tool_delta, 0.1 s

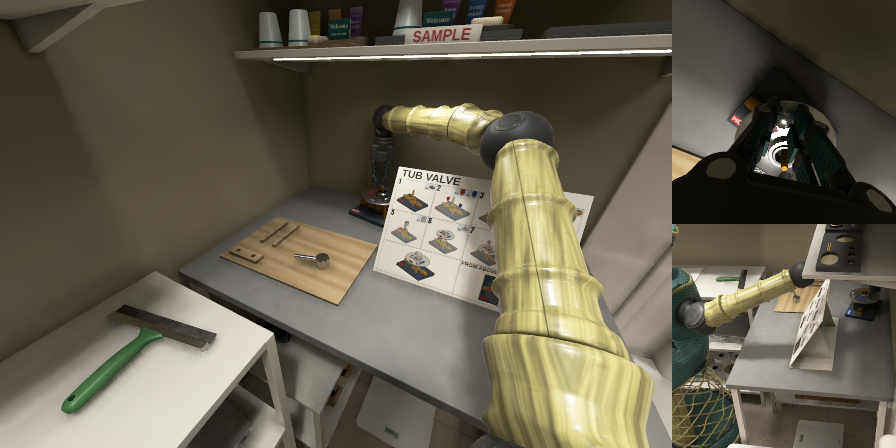R 170 375 943, 0 100 0, 97 0 -25, 21. Base. Head -30 31. Camera 495, 0 52 86, 100 0 0

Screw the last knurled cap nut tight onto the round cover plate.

R499499499500500501510
